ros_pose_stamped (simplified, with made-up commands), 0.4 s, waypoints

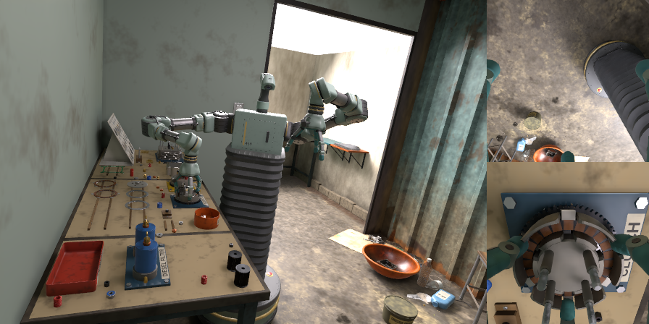R 377 -277 48, 1 2 -100, 9 100 2, 94, tips 0 -54 147, 49 28 147, -48 27 147. L 495 216 343, 0 0 -100, 0 -100 0, 142, tips 0 82 147, 71 -41 147, -71 -41 147. Base. Camera 1654 51 550, -97 -7 -24, -10 99 13
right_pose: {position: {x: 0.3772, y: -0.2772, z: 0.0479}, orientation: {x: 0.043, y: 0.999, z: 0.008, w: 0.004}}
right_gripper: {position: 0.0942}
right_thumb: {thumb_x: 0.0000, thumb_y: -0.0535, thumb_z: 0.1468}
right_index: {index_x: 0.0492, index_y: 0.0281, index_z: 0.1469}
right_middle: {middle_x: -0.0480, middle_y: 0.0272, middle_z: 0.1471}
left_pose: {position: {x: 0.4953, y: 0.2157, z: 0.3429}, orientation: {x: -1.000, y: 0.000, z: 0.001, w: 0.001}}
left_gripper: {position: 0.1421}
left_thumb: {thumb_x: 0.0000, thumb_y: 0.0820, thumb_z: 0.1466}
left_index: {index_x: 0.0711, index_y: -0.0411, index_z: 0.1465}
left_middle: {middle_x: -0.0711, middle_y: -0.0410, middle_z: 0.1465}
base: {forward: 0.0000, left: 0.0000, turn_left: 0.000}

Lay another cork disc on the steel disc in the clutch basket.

right_pose: {position: {x: 0.3776, y: -0.2769, z: 0.0476}, orientation: {x: 0.043, y: 0.999, z: 0.008, w: 0.004}}
right_gripper: {position: 0.1059}
right_thumb: {thumb_x: 0.0000, thumb_y: -0.0614, thumb_z: 0.1467}
right_index: {index_x: 0.0522, index_y: 0.0301, index_z: 0.1469}
right_middle: {middle_x: -0.0526, middle_y: 0.0306, middle_z: 0.1470}
left_pose: {position: {x: 0.4956, y: 0.2158, z: 0.3429}, orientation: {x: -1.000, y: 0.000, z: 0.002, w: 0.000}}
